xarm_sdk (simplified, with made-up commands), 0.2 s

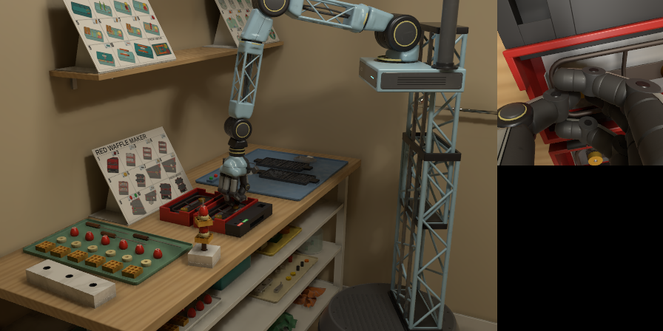R 664 166 57, 4 4 -100, 67 74 6, 3, tips 0 -12 174, 30 -16 152, 0 15 177, -30 -16 152. Camera 612 2224 825, 0 -96 -29, -100 0 0
arm.set_servo_cartesian([664.2, 165.7, 56.9, 176.6, 0.2, 137.8])
arm.set_gripper_position(19)
arm.move_thumb(0.0, -11.6, 173.8)
arm.move_index(30.3, -16.0, 151.9)
arm.move_middle(0.0, 15.2, 177.4)
arm.move_ring(-30.3, -16.3, 152.0)

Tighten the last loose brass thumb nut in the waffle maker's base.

arm.set_servo_cartesian([663.4, 166.8, 53.8, 176.6, 0.2, 124.8])
arm.set_gripper_position(0)
arm.move_thumb(0.0, 9.2, 162.6)
arm.move_index(30.3, -15.9, 152.5)
arm.move_middle(0.0, -3.1, 169.6)
arm.move_ring(-30.3, -16.1, 152.1)
